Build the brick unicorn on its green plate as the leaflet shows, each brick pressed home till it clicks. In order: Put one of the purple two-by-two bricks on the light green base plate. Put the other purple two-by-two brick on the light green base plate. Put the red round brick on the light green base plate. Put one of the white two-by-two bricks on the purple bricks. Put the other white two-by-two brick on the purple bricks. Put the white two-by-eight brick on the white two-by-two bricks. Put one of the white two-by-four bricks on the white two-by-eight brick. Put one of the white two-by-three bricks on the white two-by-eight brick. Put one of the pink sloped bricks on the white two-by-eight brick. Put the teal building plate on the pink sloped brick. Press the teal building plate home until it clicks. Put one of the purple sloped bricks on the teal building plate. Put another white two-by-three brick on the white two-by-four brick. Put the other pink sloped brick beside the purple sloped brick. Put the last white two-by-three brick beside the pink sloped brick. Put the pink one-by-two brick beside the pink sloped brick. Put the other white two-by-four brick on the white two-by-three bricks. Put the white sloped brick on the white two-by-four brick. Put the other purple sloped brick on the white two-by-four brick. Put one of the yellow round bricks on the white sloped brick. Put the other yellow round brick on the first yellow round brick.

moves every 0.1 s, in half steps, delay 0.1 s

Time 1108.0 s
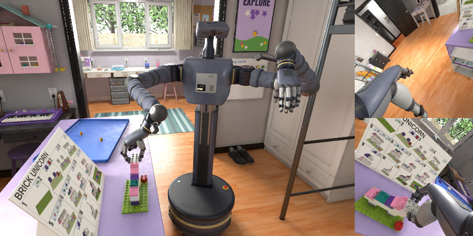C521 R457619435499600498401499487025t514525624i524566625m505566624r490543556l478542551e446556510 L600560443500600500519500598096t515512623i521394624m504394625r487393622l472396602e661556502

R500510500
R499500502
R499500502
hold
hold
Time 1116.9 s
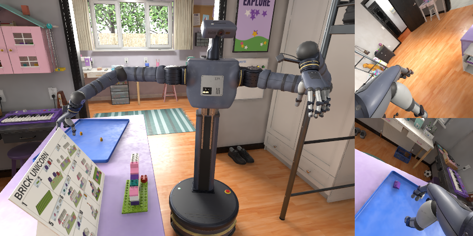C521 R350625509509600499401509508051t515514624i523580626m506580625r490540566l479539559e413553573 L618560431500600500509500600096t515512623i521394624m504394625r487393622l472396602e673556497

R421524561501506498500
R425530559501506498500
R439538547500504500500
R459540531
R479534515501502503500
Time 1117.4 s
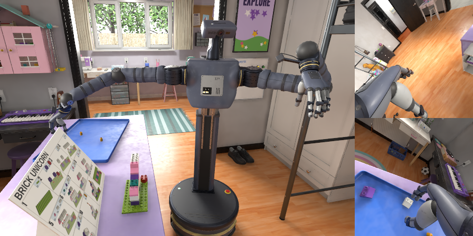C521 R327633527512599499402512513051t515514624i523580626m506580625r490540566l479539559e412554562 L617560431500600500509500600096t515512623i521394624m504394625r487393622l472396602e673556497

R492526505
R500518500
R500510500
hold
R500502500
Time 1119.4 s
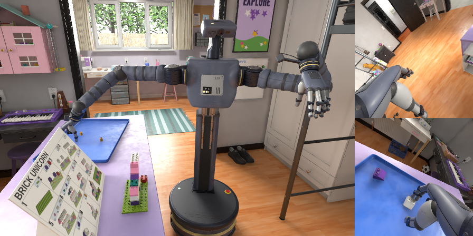C521 R344643526510599499402510514051t515514624i523580626m506580625r490540566l479539559e413552571 L618560431500600500509500600096t515512623i521394624m504394625r487393622l472396602e673555497

R539500494
R539500494
R535498497
R520490498500494500500
R503482499500490500500
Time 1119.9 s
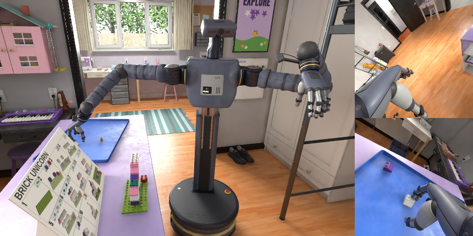C521 R355643524510599499402510514051t515514624i523580626m506580625r490540566l479539559e415550577 L618560431500600500509500600096t515512623i521394624m504394625r487393622l472396602e673555498

R496486500497480501500
R497494501496470502500
R496498502496466502500
R497500501496464502500
R497500501498464503500
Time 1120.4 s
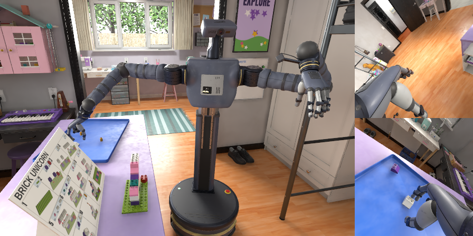C521 R354640524509600499401509492051t515514624i523580626m506580625r490540566l479539559e416548582 L618560431500600500509500600096t515512623i521394624m504394625r487393622l472396602e673555498

R497500501498464503500
R497500501496464502500
R499500502496464502500
R499500502498464503500
R497502501498464503500
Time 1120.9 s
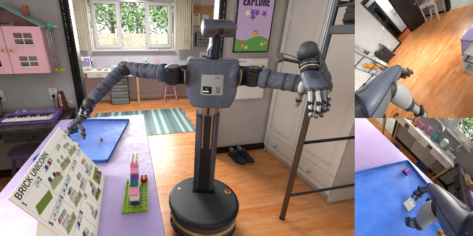C521 R354641524507600499409506458051t515514624i523580626m506580625r490540566l479539559e417547585 L618560431500600500509500600096t515512623i521394624m504394625r487393622l472396602e673555498

R497502501499464502500e504520512
R497500501499464502500
R499500502499462502500
R499500502498462503500
R500502500498462503500
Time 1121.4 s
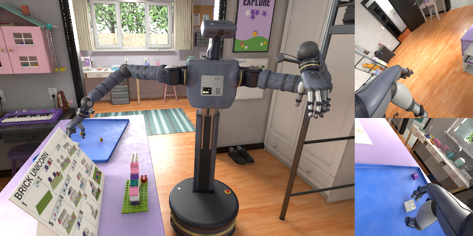C521 R353641524505600500429503430051t515514624i523580626m506580625r490540566l479539559e418553588 L618560431500600500509500600096t515512623i521394624m504394625r487393622l472396602e673556497

R498502499499462502500
R498502499501464503500
R498502499500464504500
R499502502500462504500
R499500502499464502500e499534483
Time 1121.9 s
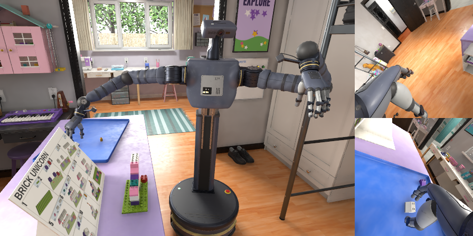C521 R352641524502600500457501410051t515514624i523580626m506580625r490540566l479539559e420564589 L618560431500600500509500600096t515512623i521394624m504394625r487393622l472396602e673556497

R497500501500470500500
R497502501501476503500
R500500500501484503500
R502500501500490500500
R500500500500494500500
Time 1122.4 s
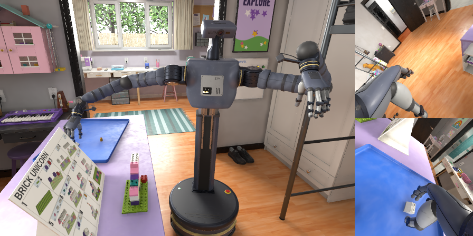C521 R352642524500600500482500402051t515514624i523580626m506580625r490540566l479539559e419569584 L617560431500600500509500600096t515512623i521394624m504394625r487393622l472396602e673556497

R499500502500496500500
hold
hold
hold
R497500498500496500500
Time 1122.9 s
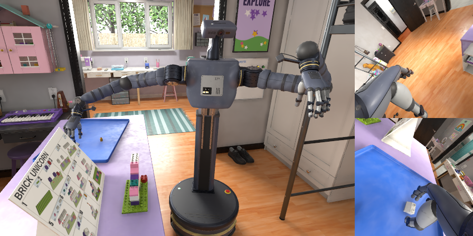C521 R352642524500600500486500401051t515514624i523580626m506580625r490540566l479539559e418570583 L618560431500600500509500600096t515512623i521394624m504394625r487393622l472396602e673556497

R493500493500490500500
R491500492500488500500
R493500496502490501500
R495498497500492500500
R497498498500494500500
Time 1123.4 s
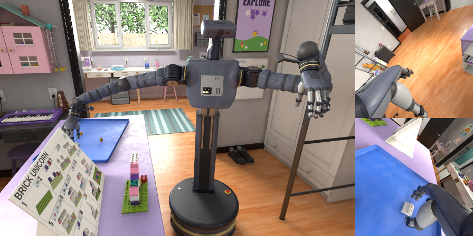C521 R350642523500600500494500400051t515514624i523580626m506580625r490540566l479539559e417570578 L617560431500600500509500600096t515512623i521394624m504394625r487393622l472396602e673556497

R498500499500496500500e499508490
R499500497e502514494
Re501508498
hold
hold
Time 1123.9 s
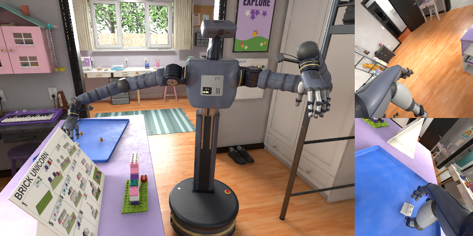C521 R350642522500600500497500400051t515514624i523580626m506580625r490540566l479539559e417572575 L618561431500600500509500600096t515512623i521394624m504394625r487393622l472396602e673556497

hold
R499516502t500505500i500495500m500495500
R499532502e507538485
R498530499t500505500i500495500m500495500e511544483
R501522498t500504500i500495500m500495500e509532487
R502512501t500504500i500495500m500495500e504516493
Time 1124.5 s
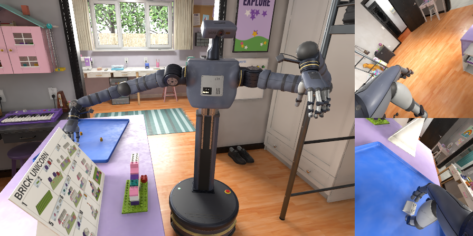C521 R350647523500600500497500400042t515518624i523575626m506575625r490540566l479539559e418578573 L618560431500600500509500600096t515512623i521394624m504394625r487393622l472396602e673556497

Rt500504500i500495500m500495500
Rt499504500i500495500m500495500
Rt499504500i500494500m500495500
Rt500501500i500494500m500495500
Rt501505499i500498499m500498499
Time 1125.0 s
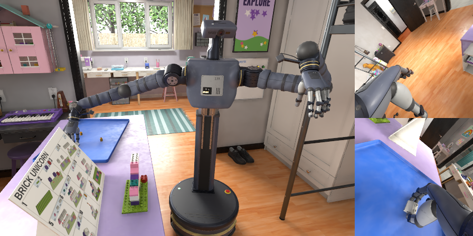C521 R350648523500600500497500400029t515523625i523567626m506567626r490540566l479539559e418580572 L618560431500600500509500600096t515512623i521394624m504394625r487393622l472396602e673556497

R500500500t501515496i499495498m500495497r500500498l500500499
R500498500t502525493i499491497m500491496r500500497l501500497
R500490500t502526492i499488496m500489495r500500497
R501482498i499487496m499488495r500500497l501501497
R500468500i498487496r500500497e503496514
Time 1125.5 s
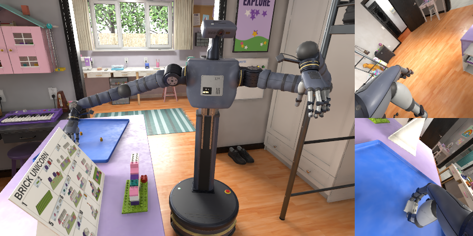C521 R350648523500600500497500400026t515525624i524566625m507567625r490540564l479539557e418579572 L618560431500600500509500600096t515512623i521394624m504394625r487393622l472396602e673556497

R500458500r500500497l500500498e502494515
R502466501m500488496r500500497l500500498
R500478500
R500490500r500501497l500501498
hold
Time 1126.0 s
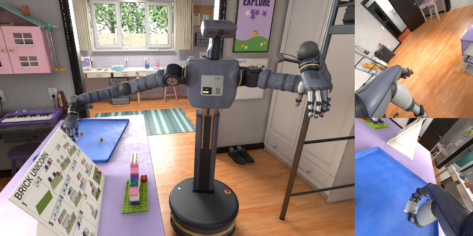C521 R350639523500600500497500400026t515525624i523566625m507566625r490540559l479540553e418577576 L618560431500600500509500600096t515512623i521394624m504394625r487393622l472396602e673556497

R500500500
Rt503525492r500501499l500501499
R501496498
R508482495500496500500
R518464487500492500500r499501499
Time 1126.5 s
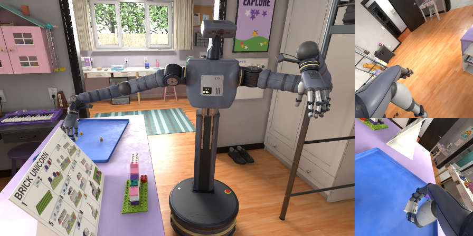C521 R350638522500600500497500400026t515525624i523566625m507566625r490542557l478542551e418577576 L618560431500600500509500600096t515512623i521394624m504394625r487393622l472396602e673556497

R538448474500484500500
R556440460500474500500
R567438450500468500500
R569440447500468500500
R572444446501468498500
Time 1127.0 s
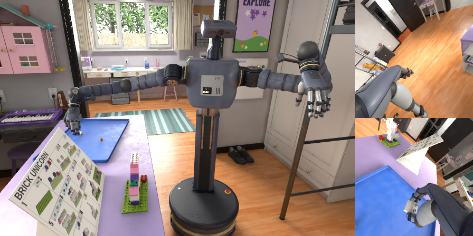C521 R363623512500600500519500402026t515525624i523566625m507566625r490543556l478542551e419574581 L618560431500600500509500600096t515512623i521394624m504394625r487393622l472396602e673556497

R572444446501466498500
R572444446499466497500
R572446446499466497500
R573448445498466499500e488484471
R577452442498464499500e489480469
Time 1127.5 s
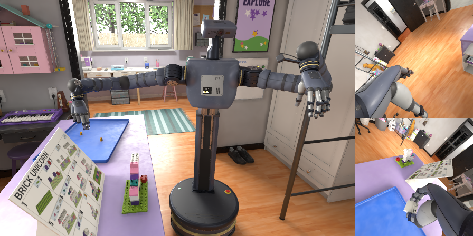C521 R383608497500600500549500413026t515525624i523566625m507566625r490543556l478542551e417569578 L618560431500600500509500600096t515512623i521394624m504394625r487393622l472396602e673556497

R577458442501464498500e488470464
R579462444501464498500e486466455
R580468442498464499500
R578474441498464499500
R578482441500464500500
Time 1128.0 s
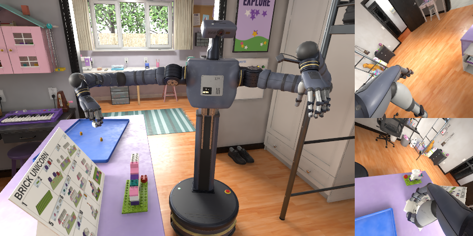C521 R405597481500600500576500435026t515525624i523566625m507566625r490543556l478542551e413560567 L618560431500600500509500600096t515512623i521394624m504394625r487393622l472396602e673556497

R577488442500464500500
R579496444499464497500
R580500442499462497500e504462427
R578504441498462499500e511466419
R578510441498464499500e516472415
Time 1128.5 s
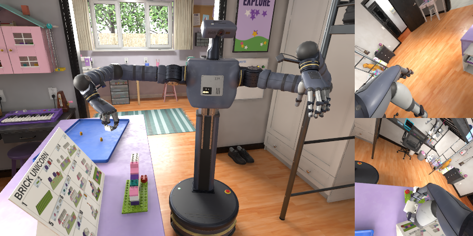C521 R427595464500600501594500467026t515525624i523566625m507566625r490543556l478542551e412546548 L618560431500600500509500600096t515512623i521394624m504394625r487393622l472396602e673556497

R578508441498464499500e522482414
R580512442500464500500
R580518442500464500500
R576526444498466499500
R560540455498472499500
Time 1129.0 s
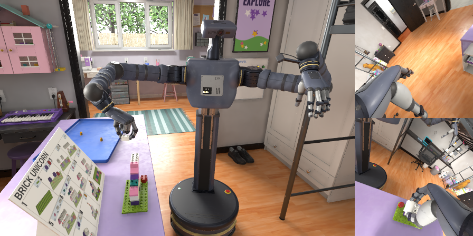C521 R449599448500600501600500501026t515525624i523566625m507566625r490543556l478542551e419541523 L618560431500600500509500600096t515512623i521394624m504394625r487393622l472396602e673556497

R540552471500482500500e531510444
R520546487500492500500
R504532498
R499520502
R499512502497500501500
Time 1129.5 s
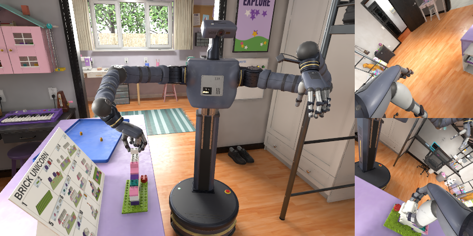C521 R457610442501600501599499513026t515525624i523566625m507566625r490543556l478542551e426544510 L618561431500600500509500600096t515512623i521394624m504394625r487393622l472396602e673556497

R500506500
R500502500
hold
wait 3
R500502500
R499504502497500501500
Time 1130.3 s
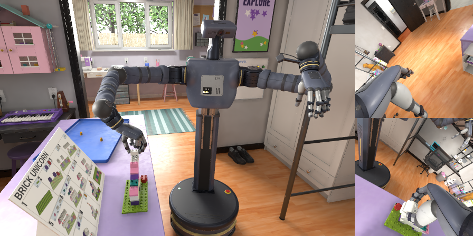C521 R457612442500600500599500513026t515525624i523566625m507566625r490543556l478542551e426545510 L618560431500600500509500600096t515512623i521394624m504394625r487393622l472396602e673556497

R499504502
R499504502
R499504502
hold
R502502501
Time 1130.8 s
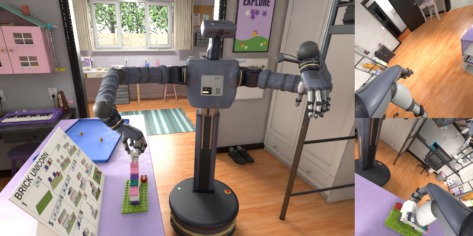C521 R456613442500600499599500513026t515525624i523566625m507566625r490543556l478542551e425545511 L618560431500600500509500600096t515512623i521394624m504394625r487393622l472396602e673556497

hold
R503500499
R502500497
R499502497
hold
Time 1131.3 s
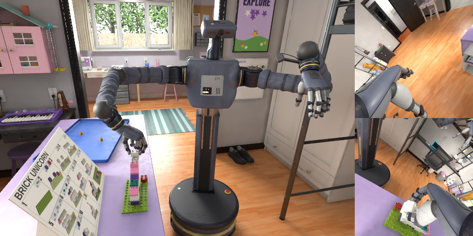C521 R457613442500600499599500513026t515525624i523566625m507566625r490543556l478542551e425545510 L618560431500600500509500600096t515512623i521394624m504394625r487393622l472396602e673556497

R497502501
R499504502
R500510500
R499518497
R499520497
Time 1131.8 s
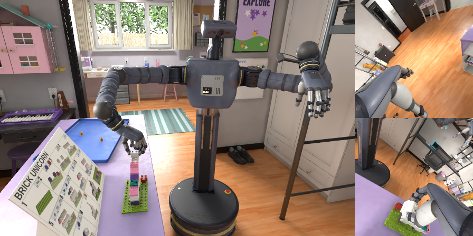C521 R457614442500600498599500513026t515525624i523566625m507566625r490543556l478542551e425546510 L618560431500600500509500600096t515512623i521394624m504394625r487393622l472396602e673556497

R500522496
hold
hold
R498508499
R498500503
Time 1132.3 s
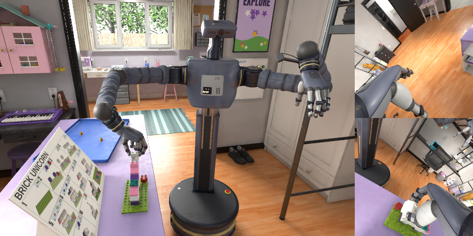C521 R457615442500600498599500513026t516525624i524566625m507566625r490543556l478542551e426547510 L618560431500600500509500600096t515512623i521394624m504394625r487393622l472396602e673556497

R498498503
hold
hold
hold
hold
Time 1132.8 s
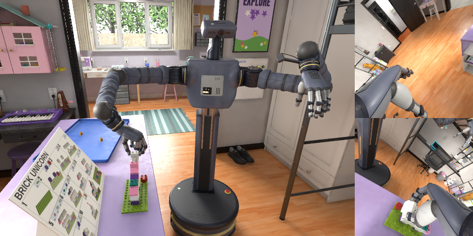C521 R457614442500600499599500513026t515525624i523566625m507566625r490543556l478542551e425546511 L618560431500600500509500600096t515512623i521394624m504394625r487393622l472396602e673556497

Rt502518495i499491498m499491497
R500498500t500505499i500497499m500497499
Rt500499500i500501500m500501500
R501498498t500498500i500502500m500502500
R501496498t500497500i500503500m500503500
R500490500t500496500i500504500m500505500r500500501
R499474502t500491500i500510500m500511500r500498503l500500503e500482504
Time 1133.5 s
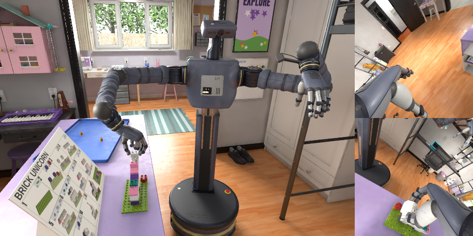C521 R457614442500600499599500513033t515521624i524569625m507569625r490543556l478542551e425546511 L618560431500600500509500600096t515512623i521394624m504394625r487393622l472396602e673556497

R497458505500504500500t500493500i500509500r500498506l501498505
R482452517500516500500r500499504l500499503
R465458530500528500500t500499500l501498505
R452474538500534500500i500501500r500500502
R450490541501536498500
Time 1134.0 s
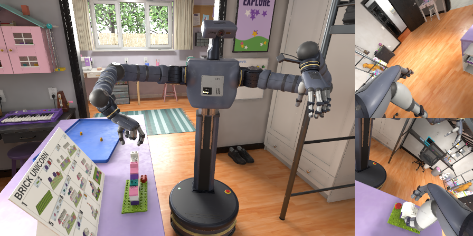C521 R451603446500600498600500498050t515514624i524579625m507579625r490541561l478539557e421542519 L618561431500600500509500600096t515512623i521394624m504394625r487393622l472396602e673556497

R451500540501538498500r500500502
R452504538500538500500r500500502l500500501
R451506540500538500500r500500502
R451508540500538500500r500500502
R451506540500536500500
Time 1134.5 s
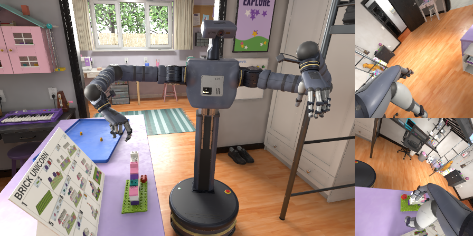C521 R437604458500600499593500462051t515514624i524579625m507580625r490540565l478539560e413546540 L618560431500600500509500600096t515512623i521394624m504394625r487393622l472396602e673556497

R451506540501536498500
R451508540501538498500
R452508538500538500500
R450506537500536500500
R449508536500536500500
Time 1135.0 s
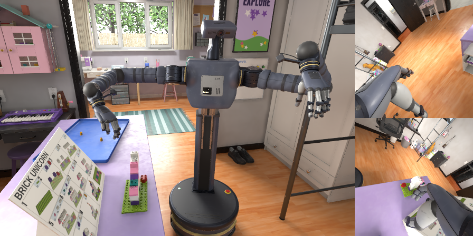C521 R424606469500600499573499432051t515514624i524579625m507580625r490540566l478539560e412553560 L618560431500600500509500600096t515512623i521394624m504394625r487393622l472396602e673556497

R450510534500538500500e509528553
R449510532502538501500e509526549
R448510529500536500500e511524543
R448512529500536500500
R447510528500538500500
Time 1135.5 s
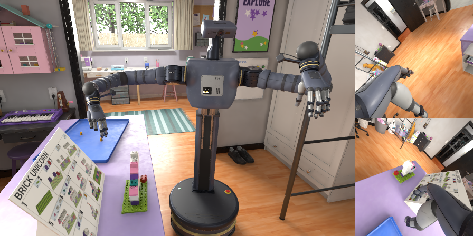C521 R409608478501600499544499410051t515514624i524579625m507580625r490540566l478539560e414560574 L618560431500600500509500600096t515512623i521394624m504394625r487393622l472396602e673556497

R445512527502538501500
R446512522502538501500
R445514519500538500500
R443514518500536500500
R442514517500536500500e506508513
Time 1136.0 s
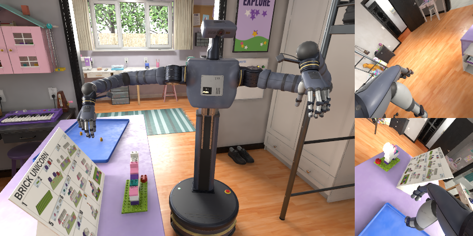C521 R394612485501600499509499400051t515514624i524579625m507580625r490540566l478539560e417563582 L618560431500600500509500600096t515512623i521394624m504394625r487393622l472396602e673556497

R443514516500538500500
R443516516502538501500
R442518513502536501500
R440516509499538502500
R440518509499538502500
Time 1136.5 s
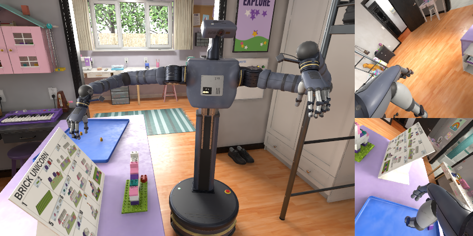C521 R377616489501600500473500404051t515514624i524579625m507580625r490540566l478539560e417563584 L618560431500600500509500600096t515512623i521394624m504394625r487393622l472396602e673556497

R440520509500536500500e494496484
R437518505502538501500e492494479
R437518502502538501500e491490473
R438520503500536500500e492492471
R438518503499538502500
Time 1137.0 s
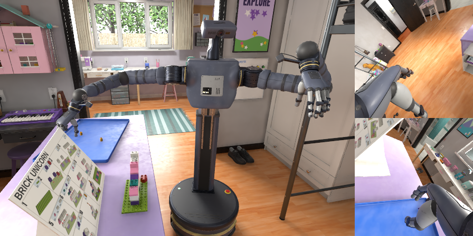C521 R362621491501600500443500418051t515514624i524579625m507580625r490540566l478539560e415561578 L618560431500600500509500600096t515512623i521394624m504394625r487393622l472396602e673556497

R438518503501538503500
R438520503502538501500
R437522502502538501500
R437524502502538501500
R437528502500538500500
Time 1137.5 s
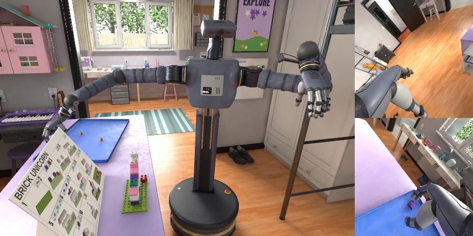C521 R343627492501600500416501446051t515514624i524579625m507580625r490540566l478539560e412556566 L618560431500600500509500600096t515512623i521394624m504394625r487393622l472396602e673556497

R438534503499536502500e500498415 Le499500502
R447540502501530503500
R460544500502524501500e512534415
R477540499502514501500e512540444
R492538505500506500500
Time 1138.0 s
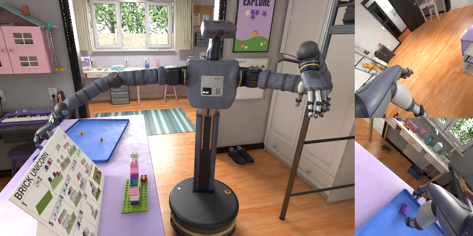C521 R329637492501600500404501472051t515514624i524579625m507580625r490540566l478539560e413557543 L617560431500600500509500600096t515512623i521394624m504394625r487393622l472396602e673555497

R499522502499502502500
R500510500
hold
hold
hold
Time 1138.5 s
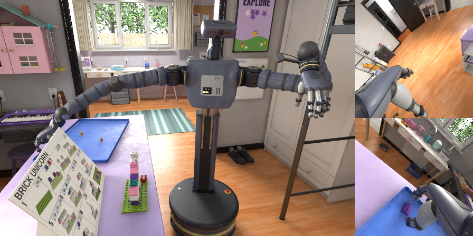C521 R328642493500600500403500474051t515514624i524579625m507580625r490540566l478539560e414562539 L618560431500600500509500600096t515512623i521394624m504394625r487393622l472396602e673555498

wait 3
R500516500t500505500i500495500m500495500
R499532502
R500530500t500505500i500495500m500495500
R500522500t500504500i500495500m500495500
R500510500t500504500i500495500m500495500
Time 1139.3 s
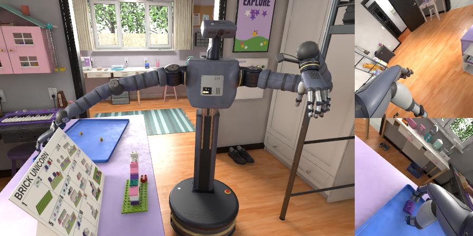C521 R328647493500600500403500474041t515518624i524574625m507575625r490540566l478539560e415566536 L618560431500600500509500600096t515512623i521394624m504394625r487393622l472396602e673555498

Rt500504500i500495500m500495500
Rt500504500i500495500m500495500
R500500500t500504500i500495500m500495500
Rt500499500i500495500m500495500
Rt500506499i500498499m499498499
